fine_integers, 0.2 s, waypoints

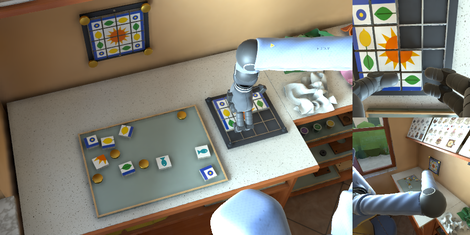R 716 -282 42, 3 -1 -100, -100 8 -3, 44, tips 0 -34 159, 15 33 161, -15 33 160. Base. Camera -117 233 1358, 55 -19 -81, -31 -95 1
71591,-28194,4189,-21140,23022,-408,4389,0,-3382,15888,1517,3251,16053,-1517,3264,16021,0,0,0

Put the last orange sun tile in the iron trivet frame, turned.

71430,-23272,5107,-19707,24318,-271,4463,0,-3365,15887,1517,3315,16044,-1517,3328,16012,-2,1,-6
